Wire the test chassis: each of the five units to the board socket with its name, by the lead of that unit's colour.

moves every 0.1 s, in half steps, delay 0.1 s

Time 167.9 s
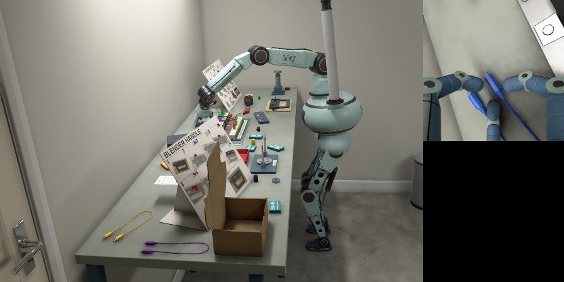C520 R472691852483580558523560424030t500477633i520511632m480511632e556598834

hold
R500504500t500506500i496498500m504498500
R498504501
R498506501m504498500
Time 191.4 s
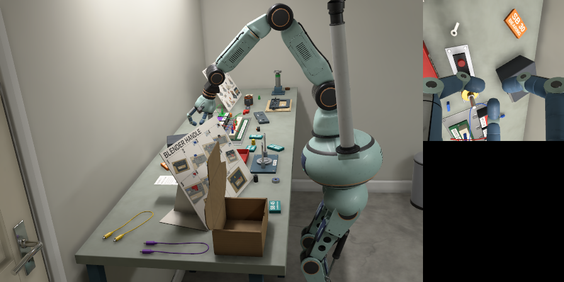C520 R475650707465592515439465571026t500479632i518511632m482510632e566538693

R498502519499504498500
R495504537498508496500
R491506566498514495500
R488508589499520494500
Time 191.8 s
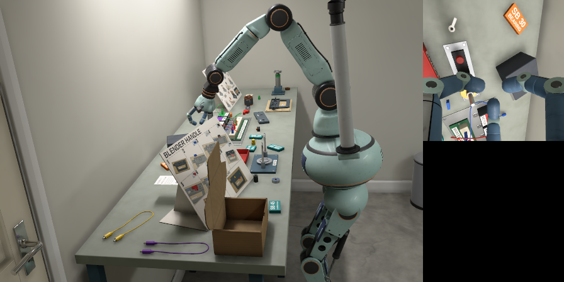C520 R475651711466593515441466573026t500479632i518511632m482510632e564539694

R488514602500524491500
R486516608499524489500
R483520607499524487500
R481522608500526487500
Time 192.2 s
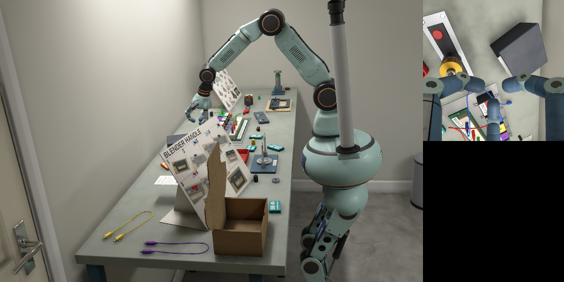C520 R472654735477595519453472583026t500479632i518511632m482510632e555547704

R482526605502526486500
R480530601505526487500
R479534602505526487500
R479538598504526485500
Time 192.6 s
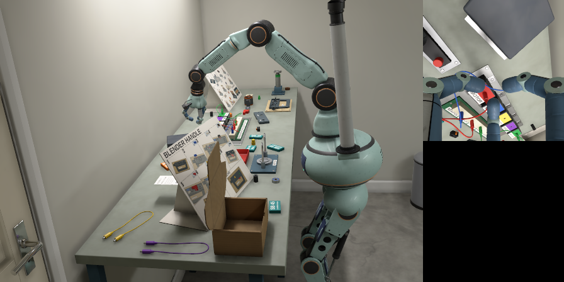C520 R469659755490597523465475590026t500479632i518511632m482510632e547557712

R480544591507526486500
R482550581508522488500
R483556569506518489500
R486560557507514490500
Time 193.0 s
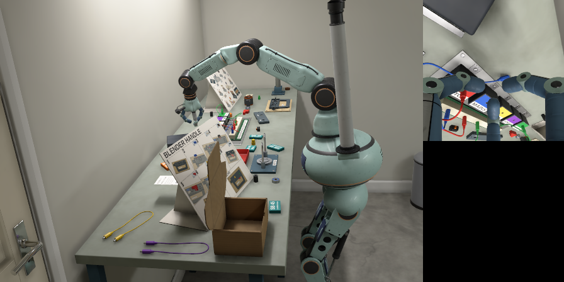C520 R466670777507596526481475595026t500479632i518511632m482510632e534584725

R492554535506510495500
R495544518
R498522505
R498508501500500500500
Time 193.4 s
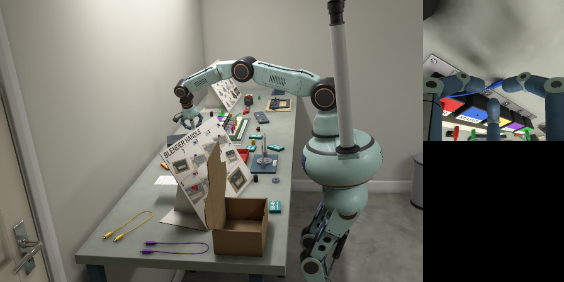C520 R464681784512595528486473595026t500479632i518511632m482510632e531596728

hold
hold
hold
hold
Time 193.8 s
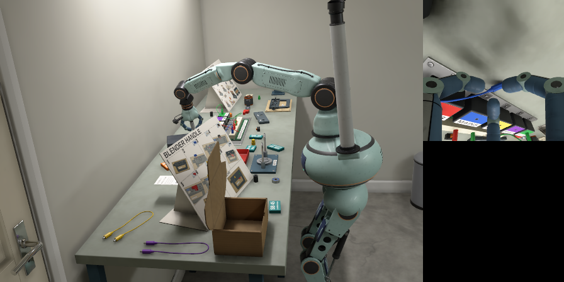C520 R464681784513595528486473595026t500479632i518511632m482510632e531597728

R505502506496496502500
R509504516491494504500
R515508524486492504500
R518512525485492505500
